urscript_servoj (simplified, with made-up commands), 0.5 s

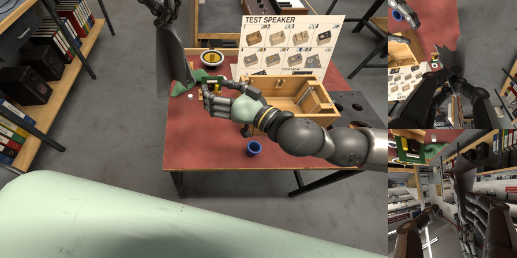R joints 89 53 -113 143 14 -37 -15, 468 32 1065, 60 77 -20, -79 62 0, 52, tips 0 -35 145, 23 34 147, 0 34 147, -23 34 146. L joints 154 29 -121 104 -77 38 67, 515 179 1219, 26 1 -97, 0 100 1, 0, tips 0 3 144, 23 9 142, 0 -12 149, -23 7 142. Torso joints 692. Base. Camera 121 16 1404, 52 12 -85, 23 -97 0
right: servoj([1.5574, 0.9280, -1.9787, 2.4924, 0.2501, -0.6442, -0.2701])
right: rq_move(150)
right: set_thumb([0.000, -0.035, 0.145])
right: set_index([0.023, 0.034, 0.147])
right: set_middle([0.000, 0.034, 0.147])
right: set_ring([-0.023, 0.034, 0.146])
left: servoj([2.6819, 0.5143, -2.1196, 1.8213, -1.3397, 0.6719, 1.1707])
left: rq_move(255)
left: set_thumb([0.000, 0.003, 0.144])
left: set_index([0.023, 0.009, 0.142])
left: set_middle([0.000, -0.012, 0.149])
left: set_ring([-0.023, 0.007, 0.142])
set_torso([0.692])
set_base([0.000, 0.000, 0.0000])

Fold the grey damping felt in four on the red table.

right: rq_move(149)
right: set_thumb([0.000, -0.036, 0.145])
right: set_index([0.023, 0.033, 0.147])
right: set_middle([0.000, 0.035, 0.147])
left: servoj([2.6814, 0.5130, -2.1196, 1.8196, -1.3398, 0.6718, 1.1704])
left: set_thumb([0.000, -0.014, 0.134])
left: set_index([0.023, 0.009, 0.141])
left: set_middle([0.000, 0.007, 0.141])
left: set_ring([-0.023, 0.008, 0.141])
set_base([0.000, 0.000, -0.0006])
